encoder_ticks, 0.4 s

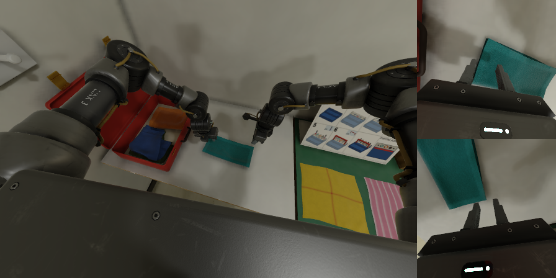R joints 91 18 -120 97 -58 -8 -93, 528 -152 897, 11 3 -99, 98 -17 10, 30. L joints 88 10 -126 98 -46 -21 -7, 516 80 855, 25 -11 -96, -5 -99 10, 44. Torso joints 816. Base. Head 10 58. Camera 119 12 1497, 52 9 -85, 17 -98 0
3089,2258,687,3156,1387,1955,995,30,3051,2161,613,3166,1521,1809,1964,44,816,0,0,2048,2162,2709

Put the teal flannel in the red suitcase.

3086,2258,686,3154,1389,1954,994,30,3019,2183,635,3167,1525,1782,1855,44,818,0,0,2048,2162,2708
